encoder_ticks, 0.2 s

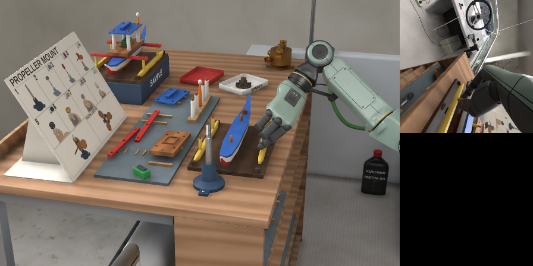R joints 15 -5 129 49 -103 -106, 470 58 69, 57 8 -82, -17 99 -2, 0, tips 20 43 148, 22 66 151, 9 54 76, -13 52 67. Torso joints 626. Base. Camera -32 1499 804, 39 -82 -42, -91 -42 -1
2221,1989,3515,2600,874,837,0,20,43,148,22,66,151,9,54,76,-13,52,67,626,0,0,2048

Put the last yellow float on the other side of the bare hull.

2220,1988,3512,2599,876,834,0,21,50,146,23,59,149,8,54,76,-13,52,67,626,0,0,2048
